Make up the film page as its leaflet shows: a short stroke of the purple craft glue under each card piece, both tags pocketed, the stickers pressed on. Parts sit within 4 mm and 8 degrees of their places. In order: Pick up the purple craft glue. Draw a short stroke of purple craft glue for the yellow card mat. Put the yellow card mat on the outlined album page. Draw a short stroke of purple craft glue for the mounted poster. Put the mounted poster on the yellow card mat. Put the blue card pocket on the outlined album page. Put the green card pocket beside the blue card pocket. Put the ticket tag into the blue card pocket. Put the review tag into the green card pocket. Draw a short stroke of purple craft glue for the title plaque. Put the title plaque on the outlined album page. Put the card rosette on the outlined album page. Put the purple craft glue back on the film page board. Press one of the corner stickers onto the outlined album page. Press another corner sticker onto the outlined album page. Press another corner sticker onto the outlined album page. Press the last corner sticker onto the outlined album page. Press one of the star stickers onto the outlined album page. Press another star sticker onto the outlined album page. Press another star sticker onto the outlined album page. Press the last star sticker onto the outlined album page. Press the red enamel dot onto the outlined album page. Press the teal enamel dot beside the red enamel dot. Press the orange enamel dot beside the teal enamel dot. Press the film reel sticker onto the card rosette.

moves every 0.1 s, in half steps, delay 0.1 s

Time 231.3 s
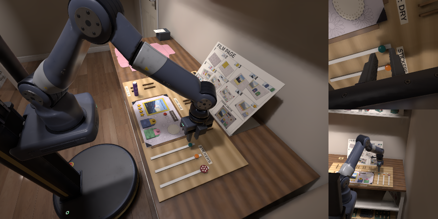C545 R535633340499600500594501535024e467526351

R497498501
R496498503
hold
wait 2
R498516495501500498506
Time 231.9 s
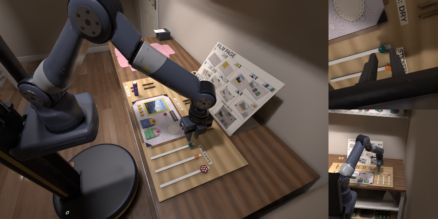C545 R535633340499600500594501535024e467525351

R497532492
R494536493
R495532496
R497526496
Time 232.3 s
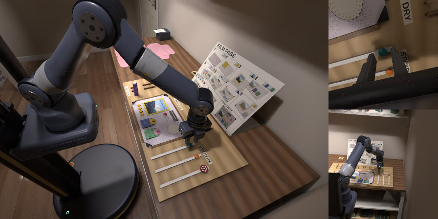C545 R534640339499600501594500535030e469528350

R497518496
R498508499
hold
hold
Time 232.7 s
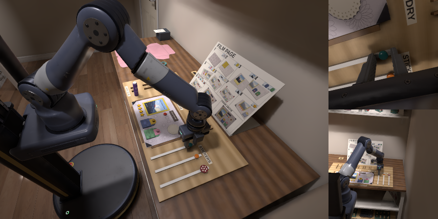C545 R534643339499600501594500535030e471530350

hold
R498498499498500499483
hold
R498500499500500500500
hold
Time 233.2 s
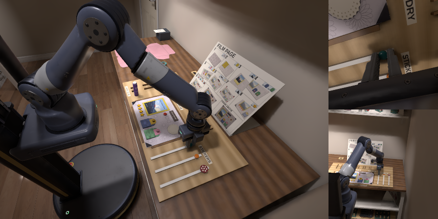C545 R534643339500600500594500535016e470530350

hold
hold
R497476501
R494454508
R477448536
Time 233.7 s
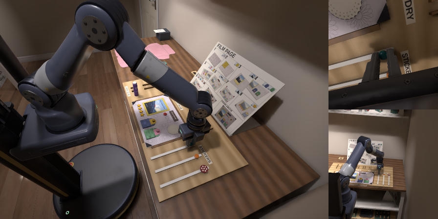C545 R534638339500600500594500535016e468527351

R458462566
R444478586
R437492597
R436500600
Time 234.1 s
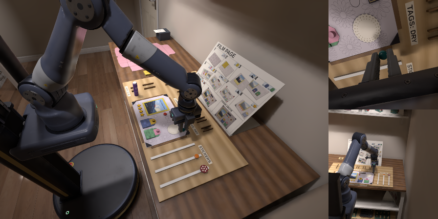C545 R523633357500600500594500535016e460518360

R437502597
R443508588
R451518576
R469532547
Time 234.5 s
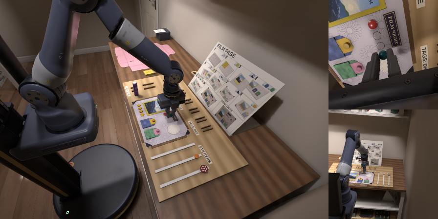C545 R511635376500600499594500535016e455514370

R489536515
R498524499
hold
R498500499
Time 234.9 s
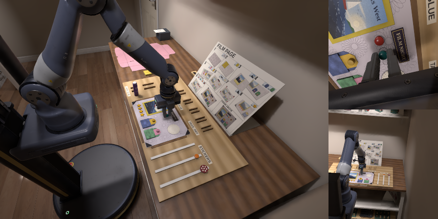C545 R510641379500600500594501535016e458516371

hold
hold
R500508500
R500516500
R498518499
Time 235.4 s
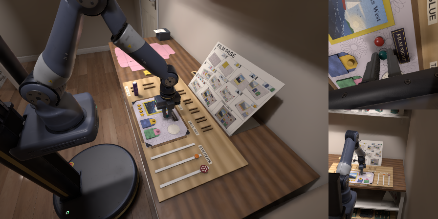C545 R510643379499600500594501535016e459517371

R499514497
hold
hold
R498504499500500500508
